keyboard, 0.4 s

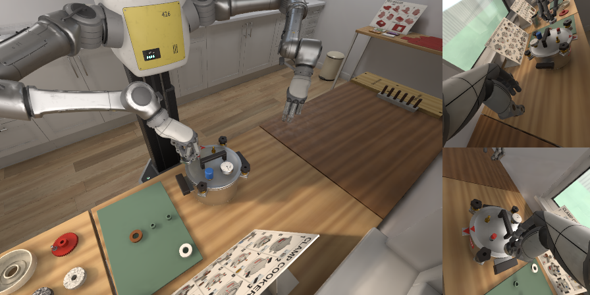R -106 499 462, 0 100 0, 97 0 -25, 9, tips 16 38 134, 26 62 135, 7 64 135, -11 46 60. L 268 471 655, 0 100 0, 30 0 96, 32, tips 15 -27 135, 26 -74 136, 7 -75 136, -11 -43 71. Base. Camera 703, 1 71 71, 100 -2 0

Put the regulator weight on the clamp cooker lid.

R> d61 r15 w56 q4 x9 L> x1
